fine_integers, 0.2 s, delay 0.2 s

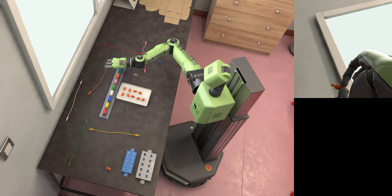R 576 -457 190, 68 -51 -52, 71 31 63, 0, tips 18 37 106, 20 55 107, 7 45 63, -10 43 56. Base. Camera 766 709 1669, -21 -49 -84, -95 29 7
57619,-45736,19038,14216,15711,1104,0,1783,3707,10637,2033,5528,10697,662,4481,6275,-1000,4347,5597,0,0,0

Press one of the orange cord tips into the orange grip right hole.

55277,-47075,16626,13836,16586,-2373,0,1973,5035,9898,2183,4227,9685,663,4464,6342,-998,4344,5604,-3,0,2
